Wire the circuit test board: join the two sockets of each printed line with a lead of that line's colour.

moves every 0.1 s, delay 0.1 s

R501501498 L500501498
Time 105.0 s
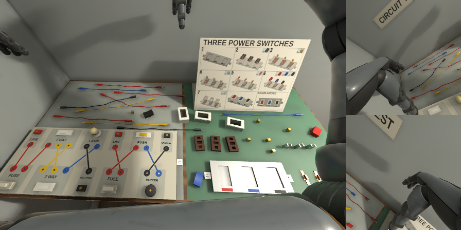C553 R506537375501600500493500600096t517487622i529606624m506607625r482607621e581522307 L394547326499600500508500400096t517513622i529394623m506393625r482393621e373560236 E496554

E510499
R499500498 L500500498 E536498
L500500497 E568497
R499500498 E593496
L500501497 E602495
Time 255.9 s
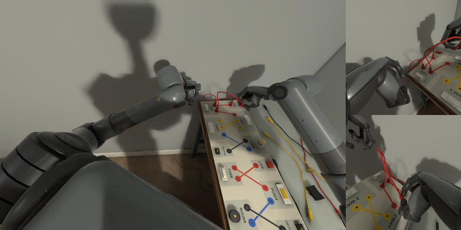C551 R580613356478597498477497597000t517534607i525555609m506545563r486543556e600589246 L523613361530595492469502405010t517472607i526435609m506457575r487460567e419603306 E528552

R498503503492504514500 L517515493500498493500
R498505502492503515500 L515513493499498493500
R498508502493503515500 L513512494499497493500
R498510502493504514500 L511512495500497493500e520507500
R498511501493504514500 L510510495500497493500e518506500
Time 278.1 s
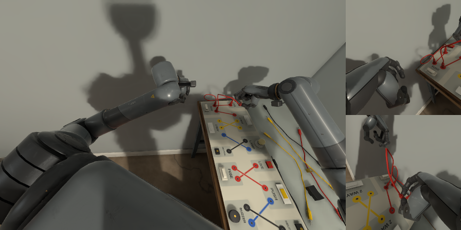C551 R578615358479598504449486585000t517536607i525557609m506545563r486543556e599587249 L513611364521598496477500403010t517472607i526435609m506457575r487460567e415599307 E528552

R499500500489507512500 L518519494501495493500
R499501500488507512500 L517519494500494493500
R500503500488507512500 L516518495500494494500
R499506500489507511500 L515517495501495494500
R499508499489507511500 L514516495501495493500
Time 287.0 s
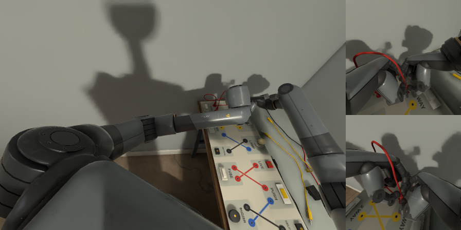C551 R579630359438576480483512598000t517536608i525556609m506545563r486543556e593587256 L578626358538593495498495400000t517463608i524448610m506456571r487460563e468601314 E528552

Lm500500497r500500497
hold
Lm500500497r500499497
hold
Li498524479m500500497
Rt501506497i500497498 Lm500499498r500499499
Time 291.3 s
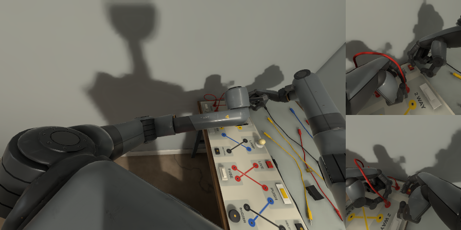C551 R592624364438576479482512598010t517528608i526564609m506544575r487540567e590574268 L577628358538592495498495400000t516463608i524448610m506455564r487458557e468602313 E528552

R496499494499500500500 L498514500
R496499494 L498517500
L499518500
L499516500
hold
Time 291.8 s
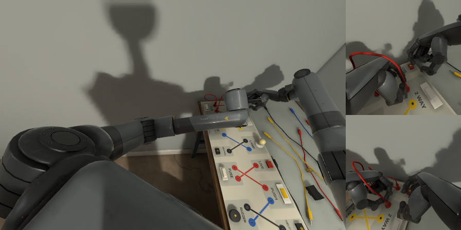C551 R592623365438575479482513598010t517528608i526564609m506544575r487540567e589573270 L578629359539592495498496400000t516463608i524448610m506455564r487458557e468602313 E528552

hold
hold
L499508500
L498501500
L497498500
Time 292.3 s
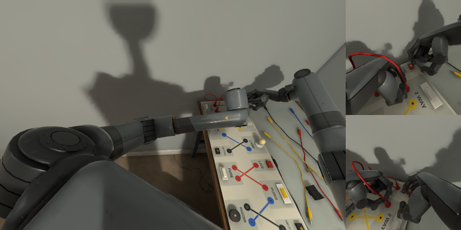C551 R592623364438575479482513598010t517528608i526564609m506544575r487540567e589573270 L578629359538592495498495400000t515463608i524448610m506455564r487458557e468602313 E528552

L494495499
L489493494
L487491486t507481487i499520481r500499499
L484490476t508485491e502500498
R491495489501500499500 L480489466i499521478e500503496
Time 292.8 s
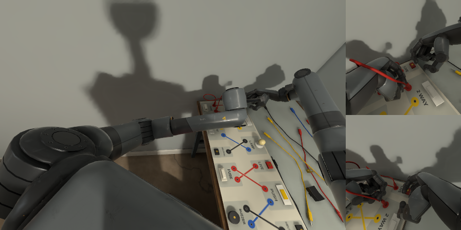C552 R592624364437575478482513597010t517528608i526564609m506544575r487540567e587573268 L573628355537593495499495400000t514446601i524452611m506455564r486457556e464603311 E528552

L478488458t506490493i498525473e501506493
R490493487 L479485453i498530468e504506492
L480480451t502496498i497540463e509503493
R489489482502501498500 L496497502502500499500t501498499i496551459e520491505
L492493492502500498500i497541466e519493504
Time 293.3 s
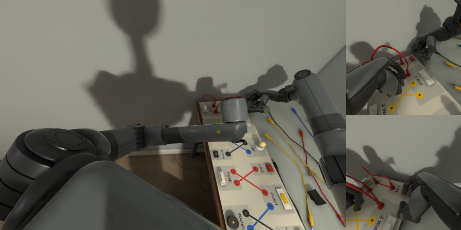C552 R592628360436574477484516597010t517528608i526564609m506544575r487540567e586575261 L567624337538592493497494400000t520440596i525445611m506455564r486457556e455608302 E528552

R475475488 Lt501494501i498526479
R468465501
L502503507t501495502i498522482
Lt501497504i499520484
Lt501499505i499517486m500499498r500499499
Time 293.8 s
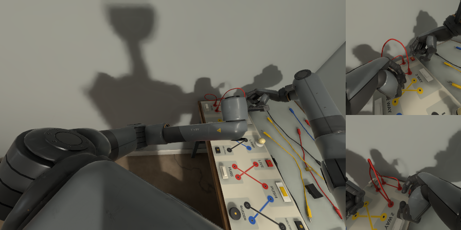C551 R592622364439577480482511598010t517528608i526564609m506544575r487540567e592576267 L570622343539592496498496400000t519443595i524449609m506455564r486457556e461607310 E528552

Lt500502507i499514489r500499498
Lt499505509i499511492m500499497r500499498
Lt499508510i500507494r500499498
Lt498511511i500503497m500499498r500499498
L499503502t498512511i500502497m500501502r500500501
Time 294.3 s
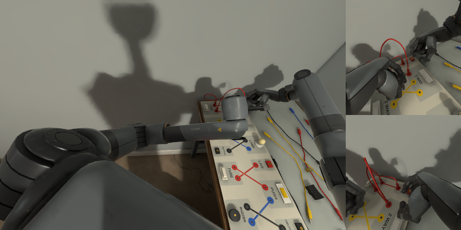C551 R592623364438576480482512598010t517528608i526564609m506544575r487540567e591575267 L570622343539592495498496400000t519445596i524449610m506454560r486456554e461607310 E528552

R496499494 L498501500m500502505r500501504
R495497493 Lm500502506r500502505
R496497494500501499500 L496499499m500501505r500502504
R498494496500503496500 L495496500501501501500r500501503
R499490493499505493500 L492491501503502503500m500500502
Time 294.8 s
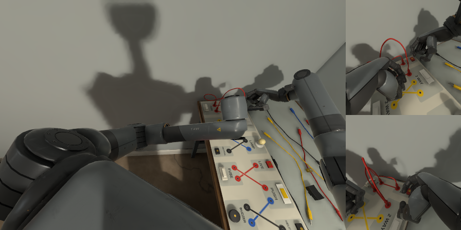C551 R592623364439576480483512598010t517528608i526564609m506544575r487540567e590575267 L569622343538592495498496400000t519446597i524448611m506456567r487459559e460607309 E528552

R499483487498506490500 L485487501503502504500
R499478481498507488500 L479485501503502504500m500500501
R499474476499508487500 L471482502503503504500
R499473470498508487500 L462480506503504505500
R498473467498508488500e522493467 L457481508503504506500r500500501e487490512
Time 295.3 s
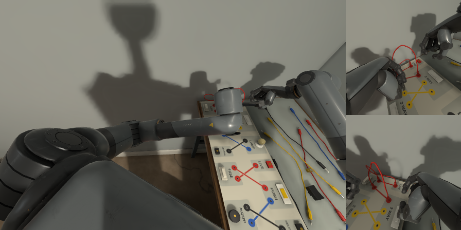C551 R593612355453587485499516599010t517528608i526564609m506544575r487540567e601581251 L558613344531595499493501400000t519446597i524448611m506456568r487459560e455606312 E528552

R498474466498508489500 L456482510502504506500e486489512
R498475465498508489500 L456482511501504505500e486490511
R498477465498508489500 L456483512501505505500
R497478465497507490500 L456484514501505506500
R497479466497507490500 L456485516501505506500i500503497
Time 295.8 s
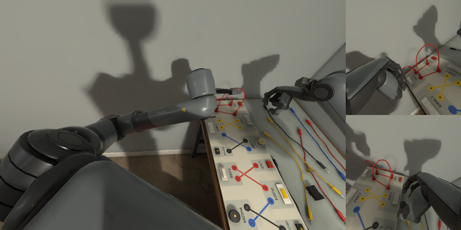C551 R594599337471595489519517597010t517528608i526564609m506544575r487540567e612577233 L534603350521598501484504401000t519446597i524448611m506456568r487459561e438603315 E528552

R497481467497509489500 L457486517501506506500
R497482468497510489500 L459488517501506507500
R496484471497510488500 L462489517500507507500
R496486476497510488500 L467491516500508508500
R496491484497510490500 L476495512500507507500e502484514
